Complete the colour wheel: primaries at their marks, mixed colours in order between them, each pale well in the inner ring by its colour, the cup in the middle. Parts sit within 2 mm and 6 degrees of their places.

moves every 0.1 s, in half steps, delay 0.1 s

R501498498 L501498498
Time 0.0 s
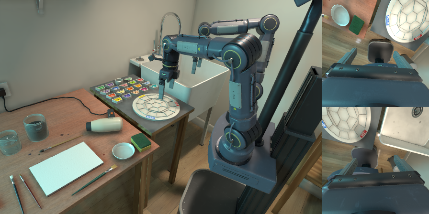C533 R561616537500600500541500591110e637542527 L514617462500600500541500591110e562542401

R501494498 L501494498
R503480499e500482500 L503480499e500482500
R503466499e500464500 L503466499e500464500
R501462498e497458501 L503462499e499458502
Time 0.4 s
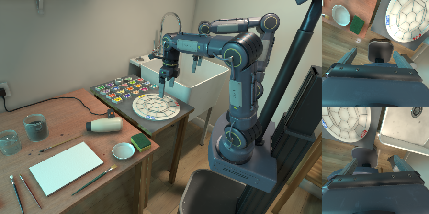C533 R561612538500600500541500591110e637538527 L514612462500600500541500591110e562538401

R501470498e497468501 L501472498e499468502
L501484498
L501496498
hold
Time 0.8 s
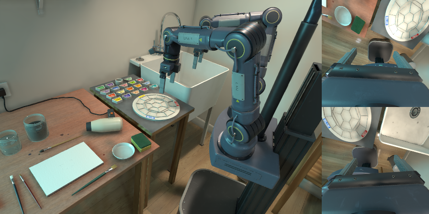C533 R561608537500600500541500591110e637534527 L514609462500600500541500591110e562534401

hold
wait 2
B501500505
B504501513
B507503522
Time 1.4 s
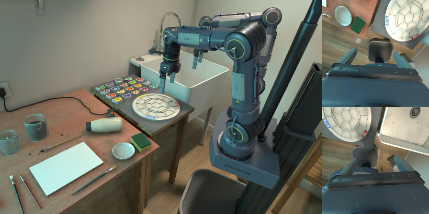C533 R559608537500600500540500592110e635534527 L514609461500600500540500592110e562534400

B509504531
B511504540
B514505548
B516506555
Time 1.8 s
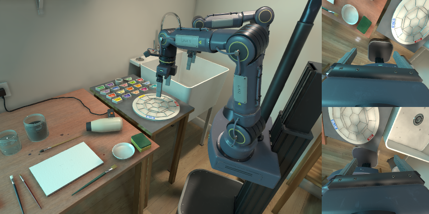C533 R543608529500600500529500596110e620534528 L508609447500600500528500596110e563534394

B518507562
B520508568
B521508573
B522509577
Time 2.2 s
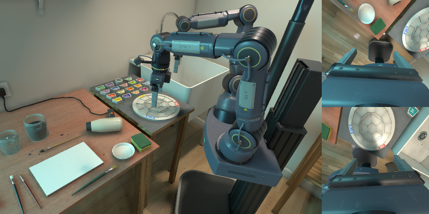C533 R523608514500600500512500599110e595534525 L501609427500600500511500599110e565534383

B522509580
B523510583
B523510582
B524510583
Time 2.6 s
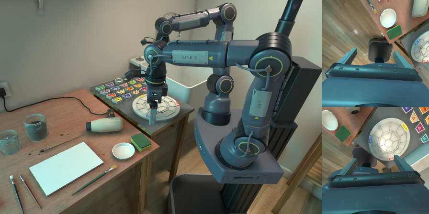C533 R499608487500600500488500599110e566534516 L499609398500600500487500599110e572534370

B523509579
B522509578
B521508573
B520508569
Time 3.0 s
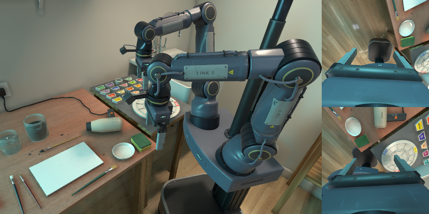C533 R481608452500600500462500593110e541534500 L504609366500600500462500592110e581534360

B518507564
B516507558
B515506552
B513504542
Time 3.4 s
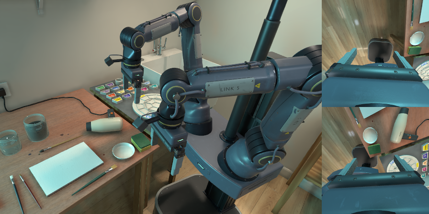C533 R475608427500600500447500585110e526534485 L513609346500600500446500584110e589534353

B510503534
B507503526
B504502516
B502501507
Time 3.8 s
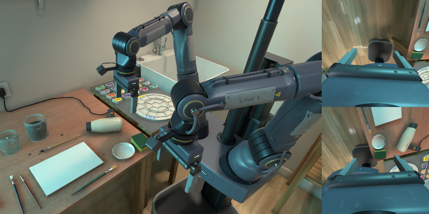C533 R473608416500600500440500580110e519534477 L517609338500600500440500580110e594534351

hold
hold
hold
hold
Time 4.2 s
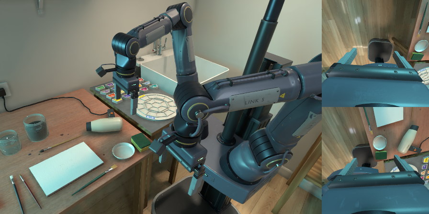C533 R473608415500600500440500580110e519534476 L518609338500600500439500579110e594534351

R502498513500500500460
R502498529500500500460
R503498555500498500460
R503500578
R505500602500498500460
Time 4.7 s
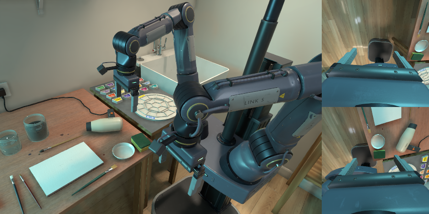C533 R473608425500600500439500579090e525534482 L518609338500600500439500579110e593534351

R505498623500498500460
R505500630500496500500
R504504632502496501500
R503512627502496501500
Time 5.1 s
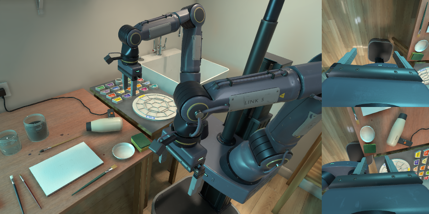C533 R474608449500600499437501578050e540536493 L518609338500600500439500579110e593534351

R505518628
R505526628502498501500
R505532630502496501500
R504540632
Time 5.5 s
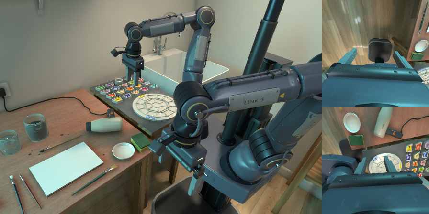C533 R474613477500600499435500576050e549537495 L518609338500600500439500579110e593534351

R504544629502496501500
R503548631
R503552631502496501500
R502552619
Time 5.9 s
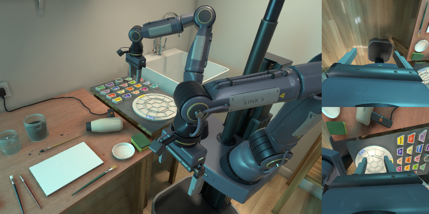C533 R474623505500600499434501575050e545536492 L518609338500600500439500579110e593534351

R502552612501498498500e391484448
R500546607501498498500e343492420
R499542601503496502500e323520427
R500546604e335548469
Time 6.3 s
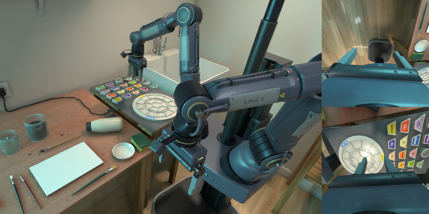C533 R475634528501600499432502574050e515536479 L518609338500600500439500579110e593534351

R500546607503496502500
R504552613
R503554618502496501500
R504556625
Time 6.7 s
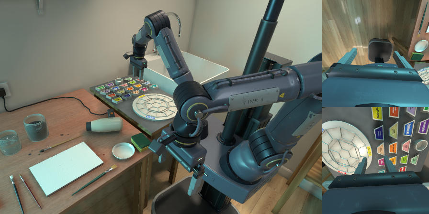C533 R474645552500600500431500572050e491552488 L518609338500600500439500579110e593534351

R505552628500496500500
R505550630500496500500
R503546627501496503500e497610600
R501538614
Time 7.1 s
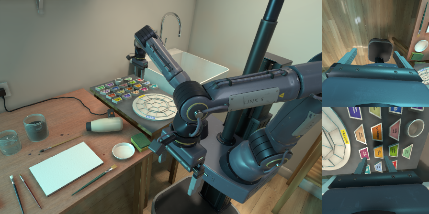C533 R475656579501600499429501570050e486575509 L518609338500600500439500579110e593534351

R502534596502498501500
R502528573502498501500
R500518544
R498510520
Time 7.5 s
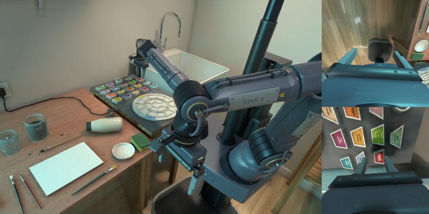C533 R475664599500600500428500569050e492591524 L518609338500600500439500579110e593534351

R499504506
hold
hold
hold
hold
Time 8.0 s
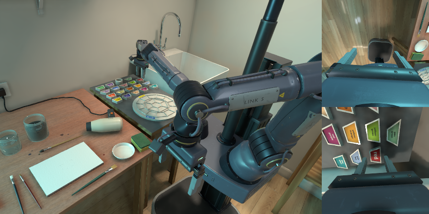C533 R475665600500600500428500569050e493593525 L518609338500600500439500579110e593534351

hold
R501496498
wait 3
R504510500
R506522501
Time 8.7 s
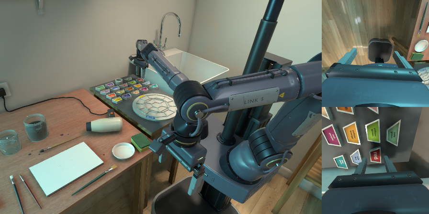C533 R475665600500600500428500569050e493593524 L518609338500600500439500579110e593534351

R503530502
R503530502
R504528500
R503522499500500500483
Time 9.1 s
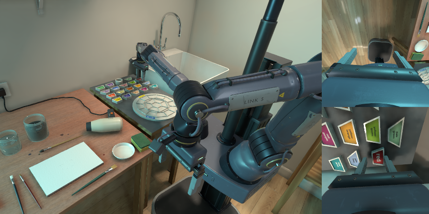C533 R475671600500600500428500569050e493596526 L518609338500600500439500579110e593534351

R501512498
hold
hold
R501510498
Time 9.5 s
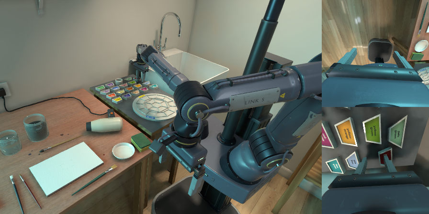C533 R475672600499600501428499569046e492596525 L518609338500600500439500579110e593534351

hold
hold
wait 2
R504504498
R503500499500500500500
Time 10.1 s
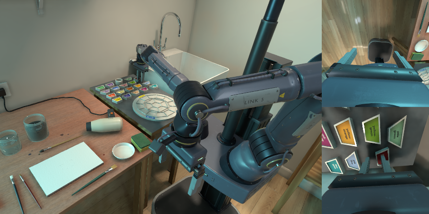C533 R475672600499600501427499569033e493597526 L518609338500600500439500579110e593534351

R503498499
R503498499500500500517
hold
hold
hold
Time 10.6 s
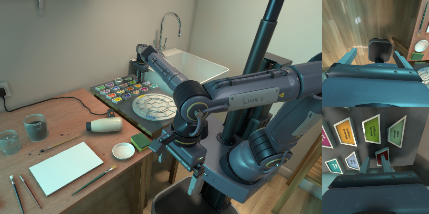C533 R475672601499600501427499569041e492596525 L518609338500600500439500579110e593534351

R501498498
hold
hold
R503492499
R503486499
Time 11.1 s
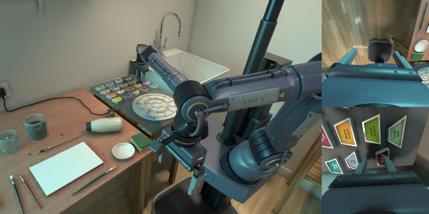C533 R475672600499600501427499569050e492596525 L518609338500600500439500579110e593534351

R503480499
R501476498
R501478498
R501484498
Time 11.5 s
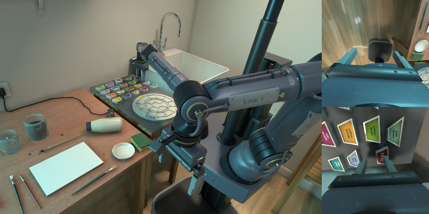C533 R475668600499600501427499569050e493594525 L518609338500600500439500579110e593534351

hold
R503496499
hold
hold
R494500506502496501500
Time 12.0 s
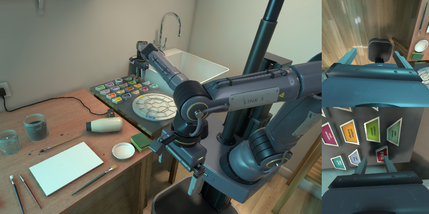C533 R475667600499600501427499569050e493593525 L518609338500600500439500579110e593534351

R485504514506492501500
R483508518506490501500
R484510516506490501500
R492506509503494502500
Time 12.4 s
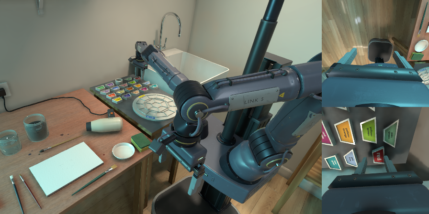C533 R472668603498600504424496565050e494597526 L518609338500600500439500579110e593534351

hold
hold
hold
R500506500502500501500
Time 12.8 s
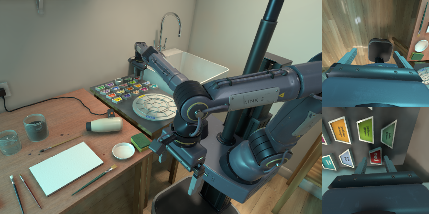C533 R471669604498600505423495563050e494597527 L518609338500600500439500579110e593534351

R499516502
R499520502
R502518501500500500484
R503512499
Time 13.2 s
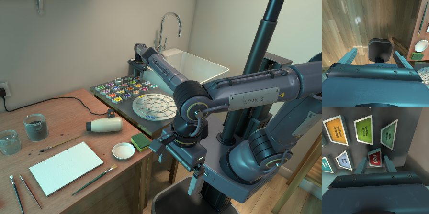C533 R471673604497600506423494563050e494600527 L518609338500600500439500579110e593534351

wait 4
R501498498500500500494
hold
hold
R502498501
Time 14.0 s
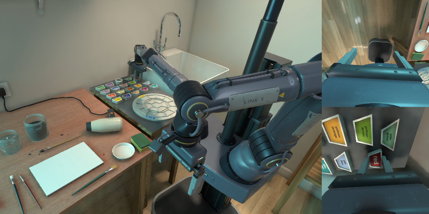C533 R471674604498600506423495563038e494600527 L518609338500600500439500579110e593534351

hold
hold
R503488499
R503474499
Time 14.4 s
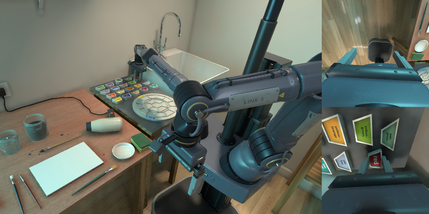C533 R471673605498600506423495563038e494600527 L518609338500600500439500579110e593534351

R503460495502502501500
R509450489500506500500
R520450474500520500500e479446469
R535456456500534500500e468430451
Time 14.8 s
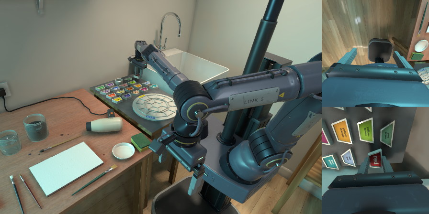C533 R473664602498600506427494568038e492591523 L518609338500600500439500579110e593534351

R550470434500550500500e466418434
R564486417500564500500e473418431
R573496406498574499500e480426431
R581498397498582499500e486430429
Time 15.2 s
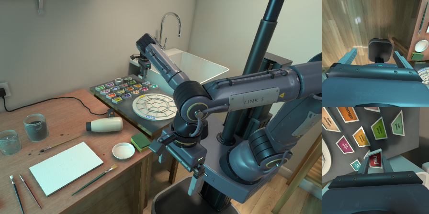C533 R485660586500600507464493593038e486574509 L518609338500600500439500579110e593534351

R584498391498584499500e493438433
R584500391498584499500e499446437
R585500390498586499500e504450442
R585498390498586499500e506456446
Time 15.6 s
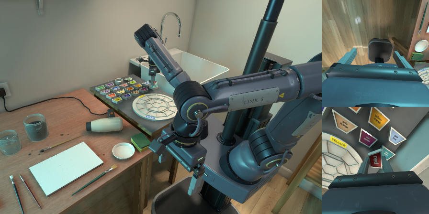C533 R505660560504600505534494594038e486561495 L518609338500600500439500579110e593534351

R584498391498586499500e509462449
R583500393498584499500e510468455
R579500396498582499500e509474461
R576500401500578500500e506480466
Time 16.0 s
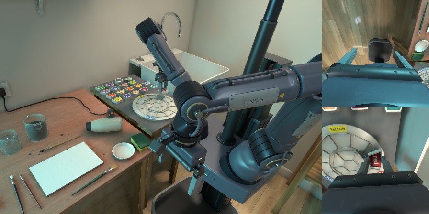C533 R522660538506600502582494558038e489553485 L518609338500600500439500579110e593534351

R562508421500564500500
R548518438498550499500
R531524463498530499500
R515522483498514499500
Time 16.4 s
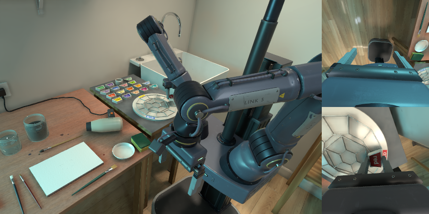C533 R531664526506600499595494530038e490552484 L518609338500600500439500579110e593534351

R506514497
hold
hold
R503498499502500501500
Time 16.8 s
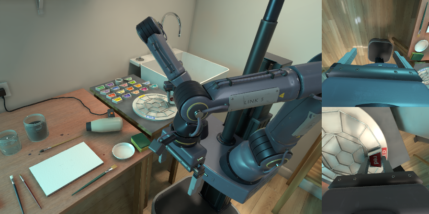C533 R531666526507600499596494528038e489553485 L518609338500600500439500579110e593534351

hold
hold
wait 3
R501500503
hold
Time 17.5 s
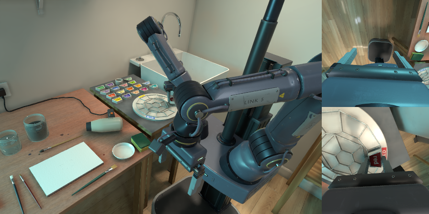C533 R531666526506600499596494528038e489553485 L518609338500600500439500579110e593534351

hold
hold
R503506499
R504512498
R502516497
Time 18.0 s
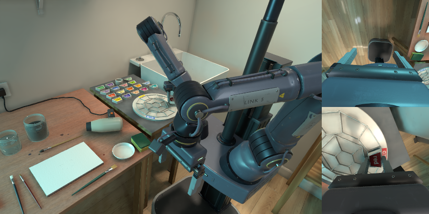C533 R531667526506600500596494528038e489554487 L518609338500600500439500579110e593534351

R501514498
R503512499
R502508501500500500510
R502502501500500500506
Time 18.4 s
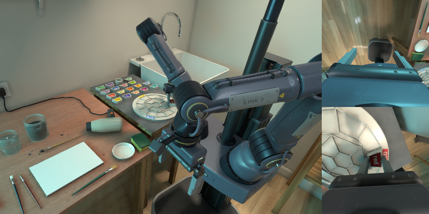C533 R531670526506600499596494528038e488555489 L518609338500600500439500579110e593534351

hold
hold
hold
hold
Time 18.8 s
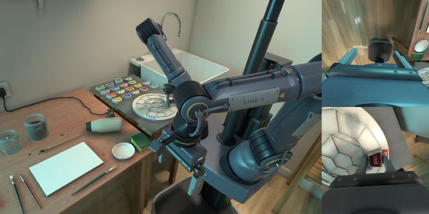C533 R531670526507600499596494528044e488555489 L518609338500600500439500579110e593534351

hold
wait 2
R501490498
R498478499499500502506
R488470500499504502500
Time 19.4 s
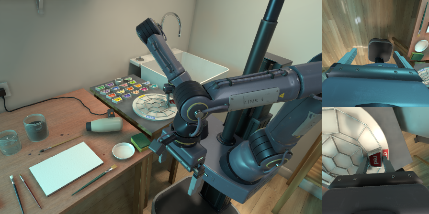C533 R531669526506600499596494528044e489554487 L518609338500600500439500579110e593534351

R472466500500512500500
R444474500500520500500e469506445
R417486500501530503500e452522440
R391496501501540503500
